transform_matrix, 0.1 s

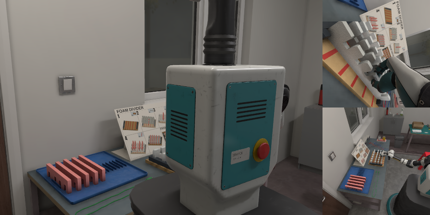R 579 -488 73, 28 -42 -86, 95 28 17, 9, tips 15 35 124, 21 58 125, 5 59 125, -10 40 67, -21 39 59. Base. Camera -407 394 568, 82 -53 -19, -54 -84 1
matrix: -0.167 0.945 0.281 0.579 0.863 0.277 -0.422 -0.488 -0.477 0.172 -0.862 0.073; gripper: 0.009; thumb: 0.015 0.035 0.124; index: 0.021 0.058 0.125; middle: 0.005 0.059 0.125; ring: -0.010 0.040 0.067; little: -0.021 0.039 0.059
base: 0.000 0.000 0.000

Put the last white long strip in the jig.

matrix: -0.167 0.945 0.280 0.579 0.863 0.277 -0.422 -0.488 -0.476 0.171 -0.862 0.073; gripper: 0.000; thumb: 0.015 0.036 0.122; index: 0.021 0.060 0.124; middle: 0.005 0.061 0.124
base: 0.000 0.000 -0.001
